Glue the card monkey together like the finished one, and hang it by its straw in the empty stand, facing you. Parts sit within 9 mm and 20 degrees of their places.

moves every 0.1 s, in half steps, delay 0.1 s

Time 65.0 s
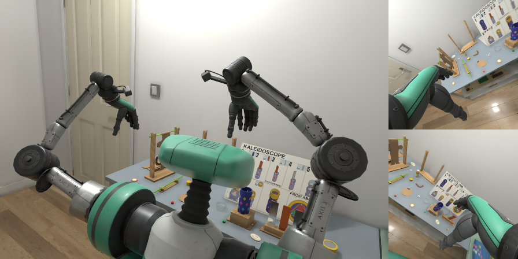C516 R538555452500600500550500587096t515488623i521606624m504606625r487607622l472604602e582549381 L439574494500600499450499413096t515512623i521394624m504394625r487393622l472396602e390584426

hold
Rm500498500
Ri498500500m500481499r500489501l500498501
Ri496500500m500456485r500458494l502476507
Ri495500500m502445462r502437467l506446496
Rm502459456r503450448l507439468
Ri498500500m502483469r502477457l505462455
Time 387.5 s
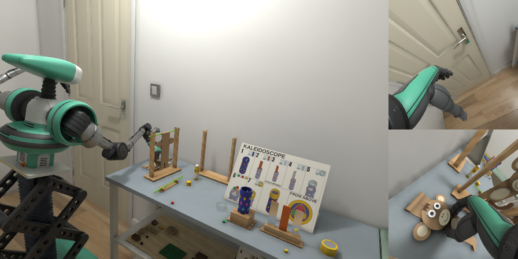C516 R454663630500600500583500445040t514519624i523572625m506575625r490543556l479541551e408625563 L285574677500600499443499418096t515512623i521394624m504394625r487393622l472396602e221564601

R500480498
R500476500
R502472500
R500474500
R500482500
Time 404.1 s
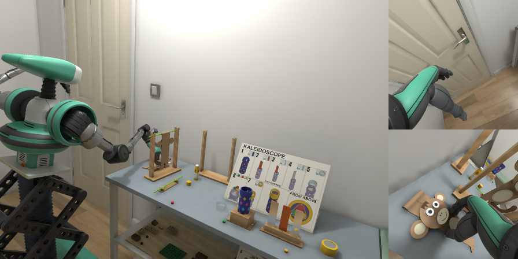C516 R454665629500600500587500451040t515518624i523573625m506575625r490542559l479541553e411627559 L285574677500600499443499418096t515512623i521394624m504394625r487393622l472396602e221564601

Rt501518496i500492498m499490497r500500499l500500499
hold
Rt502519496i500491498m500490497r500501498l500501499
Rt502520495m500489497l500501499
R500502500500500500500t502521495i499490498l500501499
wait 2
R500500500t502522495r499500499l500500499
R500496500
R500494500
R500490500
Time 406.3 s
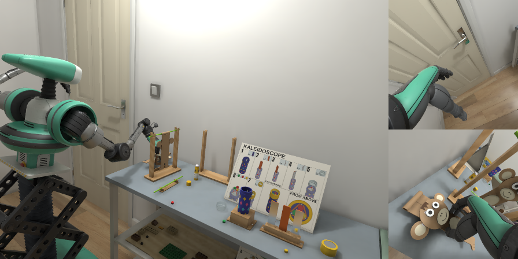C516 R454655629500600500587500451039t514519624i523572625m506575625r489543556l478542551e412625560 L285574677500600499443499418096t515512623i521394624m504394625r487393622l472396602e221564601

R498492498504500497500
R496484499509500494500
R493472495519498490500
R489460494528498485500
R484446493535498481500
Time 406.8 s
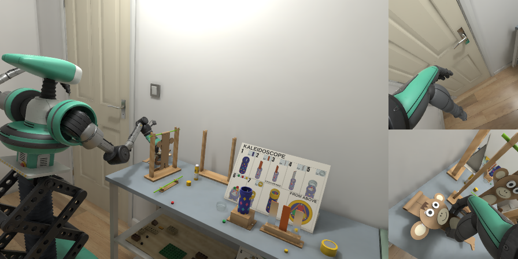C516 R453650629507599513588500452039t514519624i523572625m506575625r489543556l478542551e412630556 L285574677500600499443499418096t515512623i521394624m504394625r487393622l472396602e221564601

R482436493539498478500
R478426492544496475500
R476420492550496474500
R476414492554496473500
R476412492554498471500
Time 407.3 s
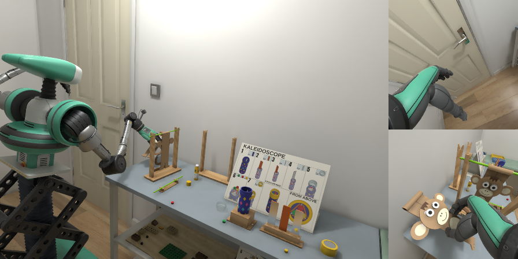C516 R448632629524584548589500454039t514519624i523572625m506575625r489543556l478542551e410637547 L285574677500600499443499418096t515512623i521394624m504394625r487393622l472396602e221564601

R475408495556498471500
R473406495556496473500
R475404495552496474500e505508473
R475406497550496476500e509502482
R477406498547496479500e507500493
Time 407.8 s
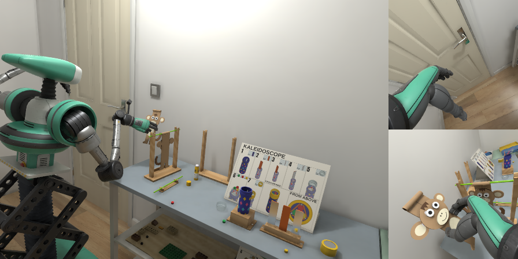C516 R442603629540539583590500457039t513519624i523572625m506575625r489543556l478542551e410641537 L285574677500600499443499418096t515512623i521394624m504394625r487393622l472396602e221564601

R477410498541498480500e505496505
R479412498534498483500e507490517
R482416499526498489500e509486527
R484424499515498493500e527472534
R485430499507500497500e532464539
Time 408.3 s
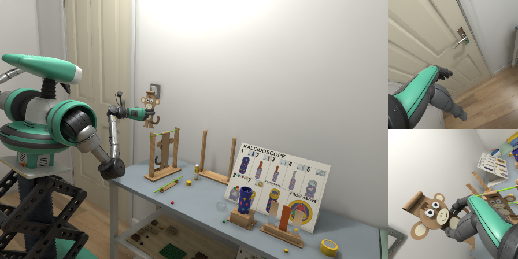C516 R437581629541511591591501459039t513519624i523572625m506575625r489543556l478542551e411639540 L285574677500600499443499418096t515512623i521394624m504394625r487393622l472396602e221564601

R487440498e518468539
R490452500e505476536
R492466500
R496478501
R498490500
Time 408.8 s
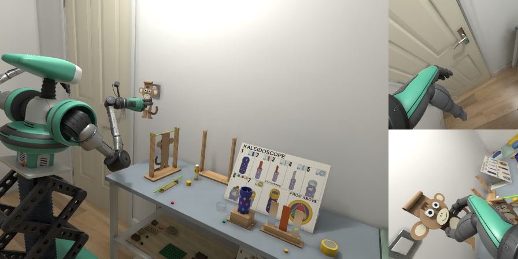C516 R434568629541509591591500458039t513519624i523572625m506575625r489543556l478542551e415632549 L285574677500600499443499418096t515512623i521394624m504394625r487393622l472396602e221564601

hold
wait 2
Li501500500r500508501l500501501
Li502500500m501500500r500538496l502520507
Li502500500m502500500r502563471l505552498
Lr502553450l507562471
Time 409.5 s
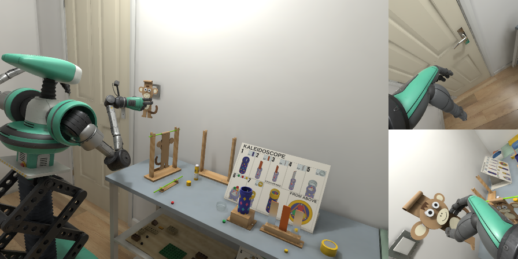C516 R434568629541509591591500459039t513519624i523572625m506575625r489543556l478542551e415632550 L285574677500600499443499418096t515512623i522395624m505394625r487420621l473409608e221564601

Lr502526452l505541452
Lr501504473l502513464
Ll500500483
hold
Lr500500499l500499497 B500499500
